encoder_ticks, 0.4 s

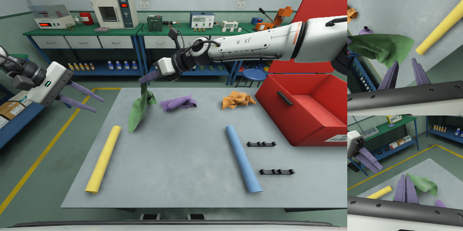R joints 109 16 -117 79 -21 22 -28, 585 125 1035, 25 82 -52, 81 -47 -36, 2. L joints 99 75 -93 100 -69 69 -108, 498 313 978, 27 -44 -85, -69 53 -49, 40. Torso joints 332. Base. Head 0 48. Camera 149 0 1299, 67 0 -74, 0 -100 0
3292,2235,711,2949,1805,2300,1725,2,3172,2899,992,3180,1266,2838,818,40,332,0,0,2048,2047,2595

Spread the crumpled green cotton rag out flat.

3348,2289,743,2981,1804,2395,1648,0,3135,2911,986,3163,1375,2828,896,43,332,0,0,2048,2046,2595
